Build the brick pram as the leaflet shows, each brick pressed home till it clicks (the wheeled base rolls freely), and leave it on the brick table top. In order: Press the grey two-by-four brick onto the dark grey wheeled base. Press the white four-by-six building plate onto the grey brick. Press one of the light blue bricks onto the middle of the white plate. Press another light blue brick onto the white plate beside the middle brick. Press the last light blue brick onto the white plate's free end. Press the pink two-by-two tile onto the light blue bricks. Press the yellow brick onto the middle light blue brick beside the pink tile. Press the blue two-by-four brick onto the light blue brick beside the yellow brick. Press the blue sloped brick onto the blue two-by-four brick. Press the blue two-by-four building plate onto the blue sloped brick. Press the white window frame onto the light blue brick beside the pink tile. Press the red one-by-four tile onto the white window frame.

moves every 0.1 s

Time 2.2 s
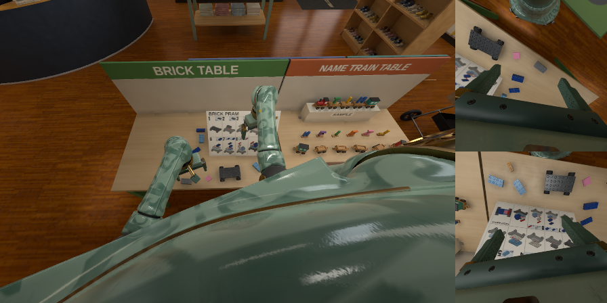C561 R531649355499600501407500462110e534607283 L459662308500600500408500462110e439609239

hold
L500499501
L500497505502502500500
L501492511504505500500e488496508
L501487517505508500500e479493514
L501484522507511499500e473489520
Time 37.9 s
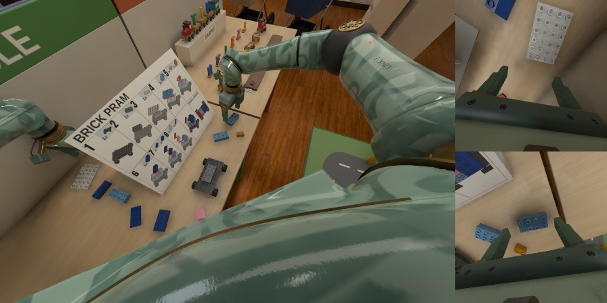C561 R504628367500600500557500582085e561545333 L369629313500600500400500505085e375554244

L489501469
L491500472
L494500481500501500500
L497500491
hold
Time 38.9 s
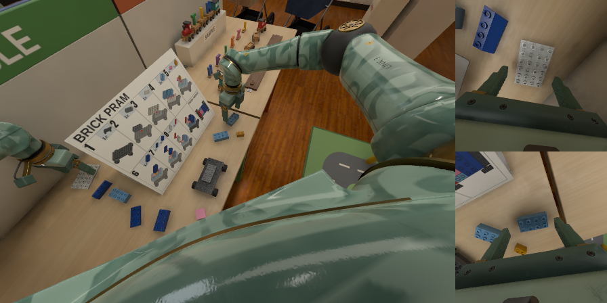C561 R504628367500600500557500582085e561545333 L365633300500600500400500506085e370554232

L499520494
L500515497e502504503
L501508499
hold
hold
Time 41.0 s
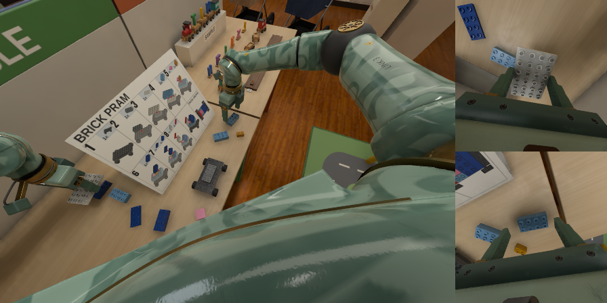C561 R504628367500600500557500582085e561545333 L390621280502600496401503512063e366547217

L551491472496503498500
L553492475495504498500
L555493479495504498500
L556494484495503499500e504502532
L557495492496503499500e508502544
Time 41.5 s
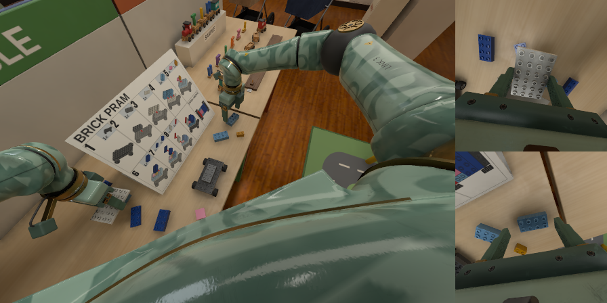C561 R504628367500600500557500582085e561545333 L418617268504599488402506517063e367547224

L557496499498504499500e515505552
L557497507499504499500e521508557
L556498514501504500500
L554500522503504500500
L551502528504504500500
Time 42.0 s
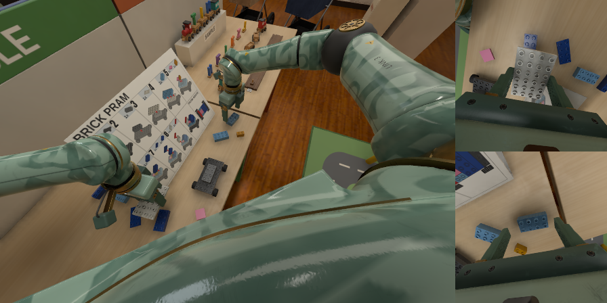C561 R504628367500600500557500582085e561545333 L447615273503599487403506524063e379550253

L550503530505504500500
L549504532505504500500
L548504534506503501500e545508536
L547504535506503501500e546509530
L543506533506503501500
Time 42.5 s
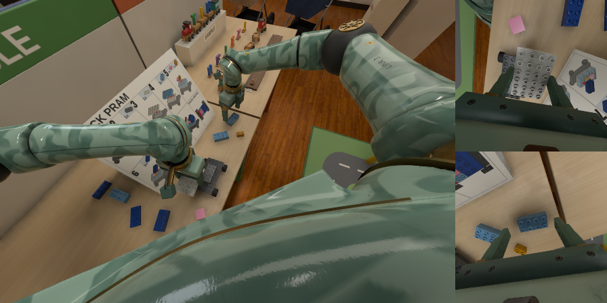C561 R504628367500600500557500582085e561545333 L473618290500600495405502531063e403553275

L537509529505503500500
L523512518504502500500
L510513508
L502509502
hold
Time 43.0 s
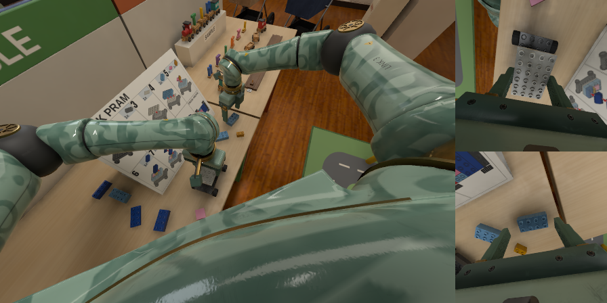C561 R504628367500600500557500582085e561545333 L483623298500600500406500533063e414558280

L500500500
hold
hold
L500501499
L501503498
L501504497
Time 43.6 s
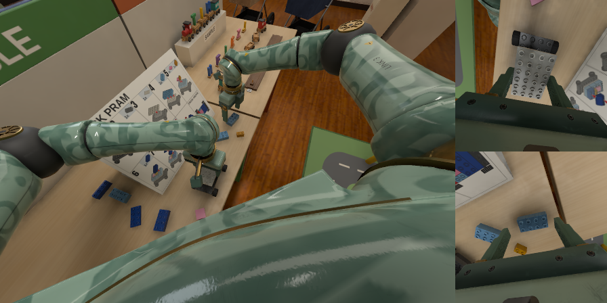C561 R504628367500600500557500582085e561545333 L483624297500600500406500533063e414558280

L501504497
L501504498
L501504499
L501503499
L502502499
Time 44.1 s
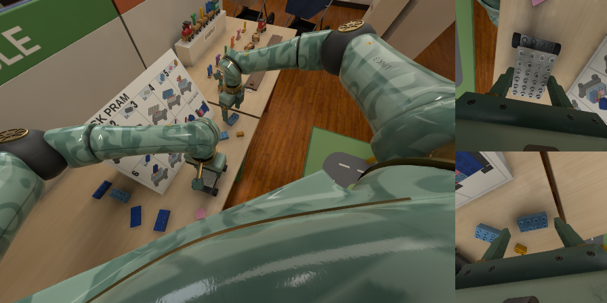C561 R504628367500600500557500582085e561545333 L484626297500600500406500533063e415560279

L501502499
L500504499
hold
hold
hold
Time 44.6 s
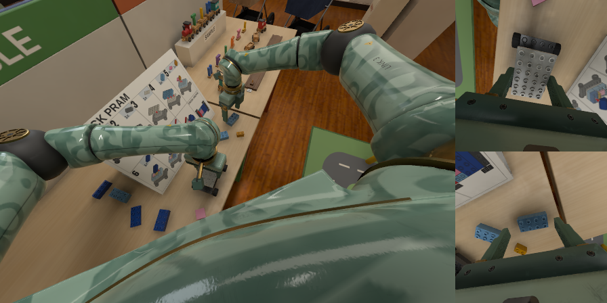C561 R504628367500600500557500582085e561545333 L484626297500600500406500533063e415560279

L500507499
L500510500
L500512499
L500511500
L500511499
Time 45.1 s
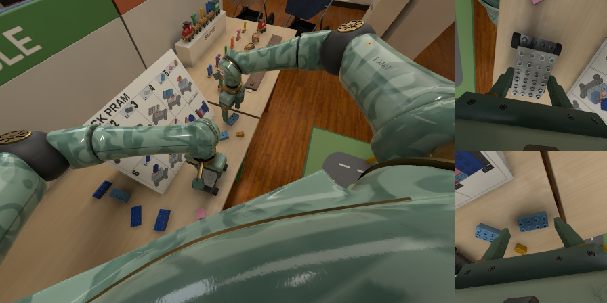C561 R504628367500600500557500582085e561545334 L484627298500600500406500533063e415561280

hold
hold
R502504500 L500505499
R504508500 L500500500500500500515
R504515500
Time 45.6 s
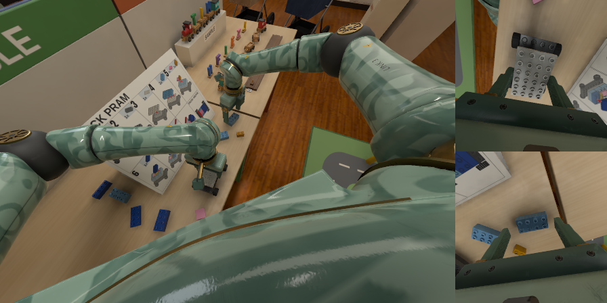C561 R505631367500600500557500582085e561546333 L484627297500600501406500533077e415560279

R503518500 L500498500
R502517499 L500492500
R501512499500501500460 L499485499
R500506499500501500460 L495479494
R500501500500500500460 L488475486500500500494e484484498
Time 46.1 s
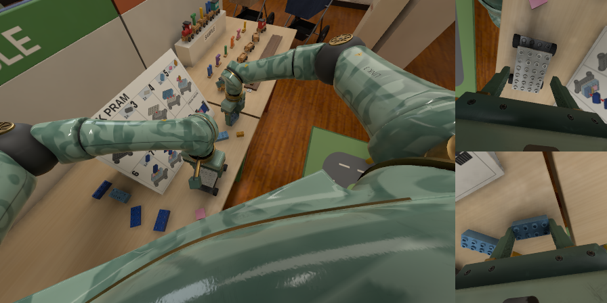C561 R505637367500600500558500582063e560551332 L482620296500600501406500533077e413556280

R500495500500500500490 L476480475499500500500e473487491
R500487500501500500490 L466487466499500500495e464490483
R499475499501500500490 L461491461e459491477
R499467496500501500500 L459492461499500500495e457492471
R497470489499505500500 L455492466e457492465
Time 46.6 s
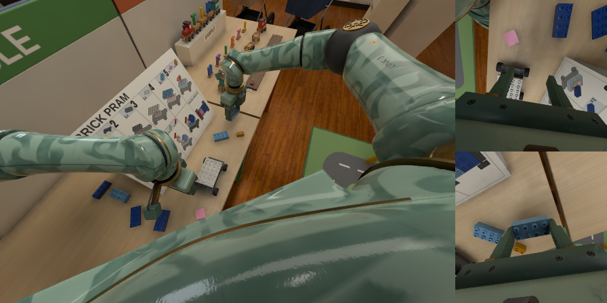C561 R505626366500600500559500581063e563545333 L464614278501600501406501534062e395551270

R494478482500510500500 L451491473499500501495e455492457
R492488474500514500500 L448492481
R490493469500517500500 L446492488499500500494
R490495465499518500500 L445492494
R489495465499518500500 L444492499499500500495
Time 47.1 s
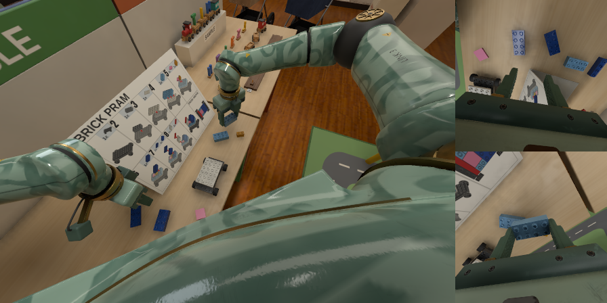C561 R501621353500600500577500564063e566541333 L439610272501600500406501534051e373546243

R489496466500519500500 L444492504
R489496466500519500500 L445492507500500501495
R490496466499518500500e494499501 L449492509
R490496466499518500500 L454493509
R489495466500518500500 L467495507
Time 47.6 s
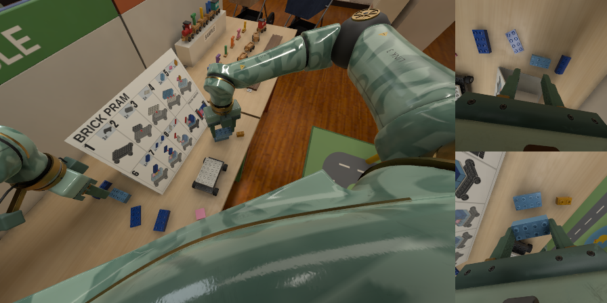C561 R495619335500600500594500535063e563541333 L411606275500600500406500534041e366541220

R489495466500518500500 L479497504500499500500
R490495466499519500500 L491499501
R490496466499519500500 L497500500
R490496466500518500500
R489496466500518500500
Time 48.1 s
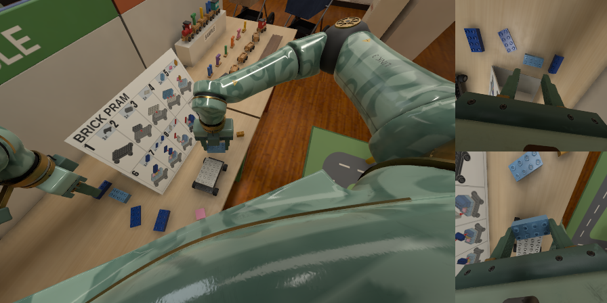C561 R489617315500600500600500498063e557544333 L406605276500600500406500533041e365541217

R489496465500518500500
R489496466499518500500
R491499470499517500500
R493504475500515500500
R495509483500509500500
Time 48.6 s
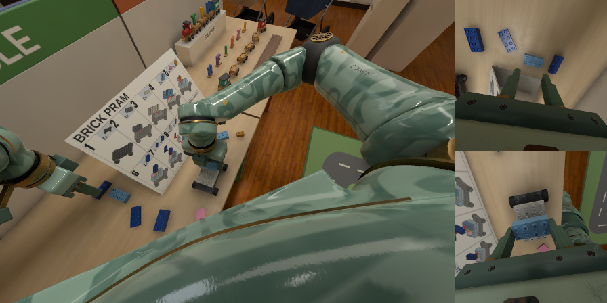C561 R484617300500600500595500469063e548550332 L406605276500600500406500533041e365541217

R498511491
R500508497
hold
R500500500
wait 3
R500499501
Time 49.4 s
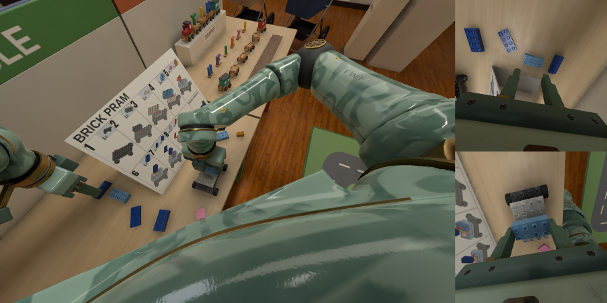C561 R483620298500600500595500468063e546553332 L406605276500600500406500533041e365541217

hold
hold
hold
R500503499500501500500
R500506498501501500500
R500506499
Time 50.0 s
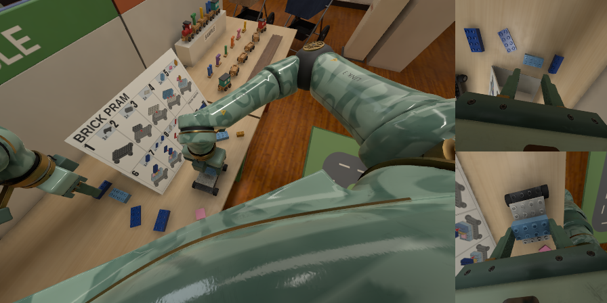C561 R483621298500600501594500467063e546553331 L406605276500600500406500533041e365541217

R500504499
R501503499
R502502499
R502503499
R501505500
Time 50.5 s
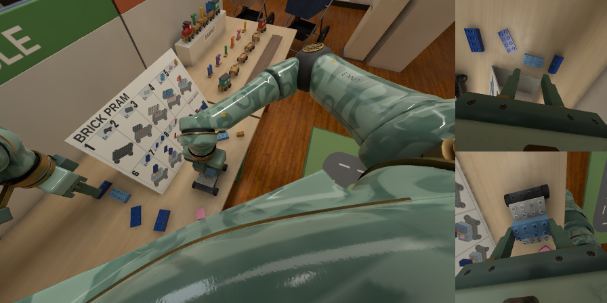C561 R483622298500600501594501467063e546554331 L406605276500600500406500533041e365541217

R501505500500500500500
hold
hold
R501500500
R501496500
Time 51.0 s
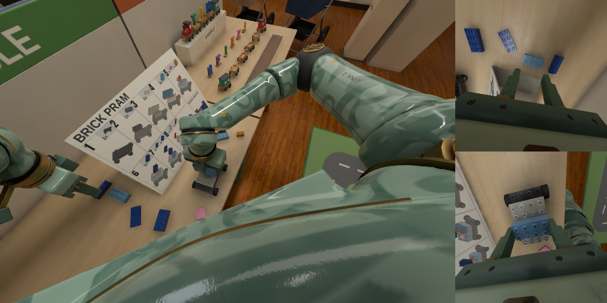C561 R483622298499600500594501467063e546554331 L406605276500600500406500533041e365541217

R501495500
hold
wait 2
R499500499
R499501498500501500500
R499502498
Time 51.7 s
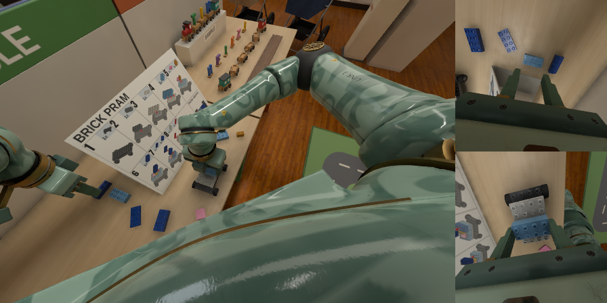C561 R483621298500600501594501467063e546554331 L406605276500600500406500533041e365541217

R500503499
R501503499
R502502499
R502503499
R501504499
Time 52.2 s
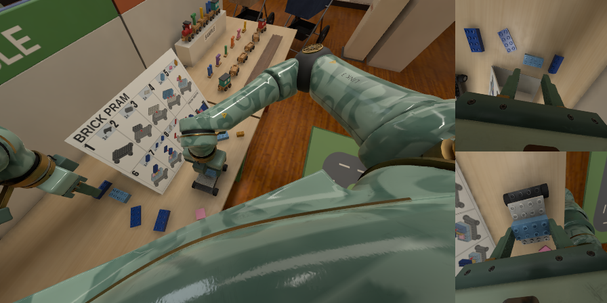C561 R483622298499600501594501466063e546554331 L406605276500600500406500533041e365541217

hold
hold
hold
R501507500
R500510500
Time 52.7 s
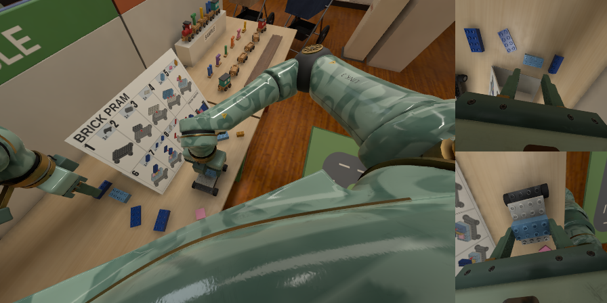C561 R483623298499600501594501466063e546555331 L406605276500600500406500533041e365541217

R500512501
R501511501
hold
hold
hold
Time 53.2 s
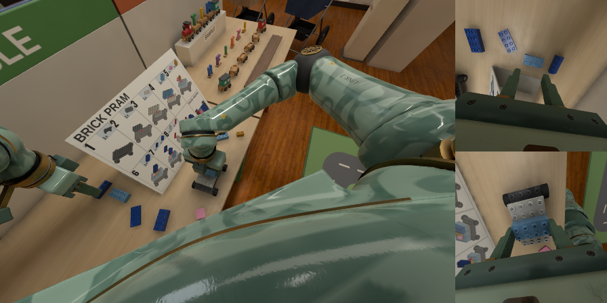C561 R483623298499600500594501466063e546555331 L406605277500600500406500533041e365541218

R500506501
R500501500500500500515
R500500500
hold
hold
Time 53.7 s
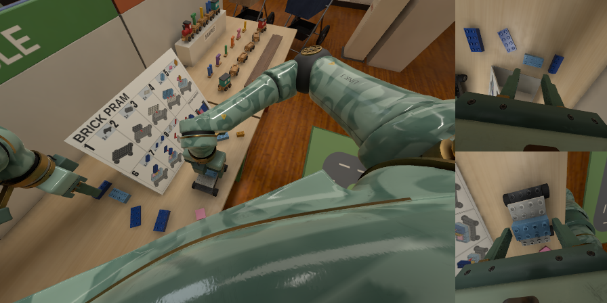C561 R483623297499600500594501466078e546555331 L406605276500600500406500533041e365541217

R501498500
R500493500
R500486501
R501479506500497500500
R503478514500494500503
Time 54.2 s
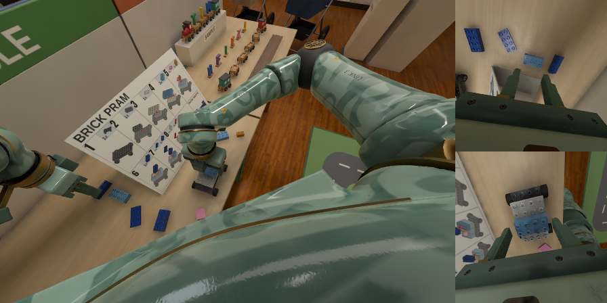C561 R483618299499600500595501468078e547552332 L406605276500600500406500533041e365541217

R505491528500489500500
R507506539500484500500
R509514546500482499500
R509515547500481499503
R509515547500481500500
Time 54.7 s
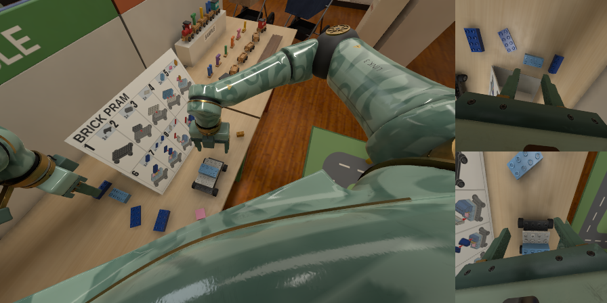C561 R487620319500600500600500495084e555547333 L406605276500600500406500533041e365541217

R509516547500481500500
R509516546501481500500
R508514542501482500500
R506510531500487500500
R504506519500492500503
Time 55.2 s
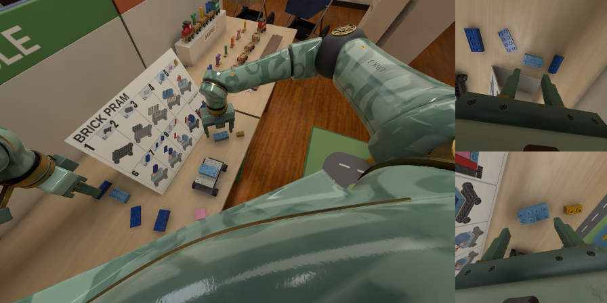C561 R491627341500600499597500526084e558547333 L406605276500600500406500533041e365541217

R501503509501496500500
hold
hold
hold
hold
hold
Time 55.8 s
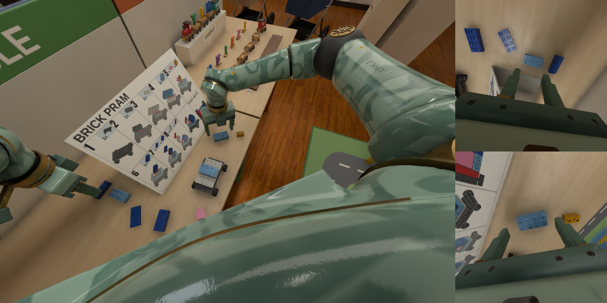C561 R491628343500600500596500529087e558547333 L406605276500600500406500533041e365541217

R501504499
R502509499
R502516499500501501500
R501519499
R501517499
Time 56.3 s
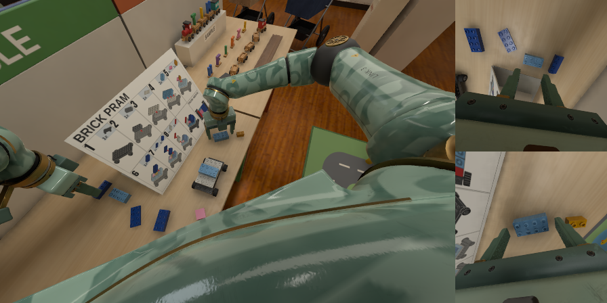C561 R492635343500600500596500529087e558551332 L406605276500600500406500533041e365541217

R501512500
R501507500
hold
hold
R500499500500500500460
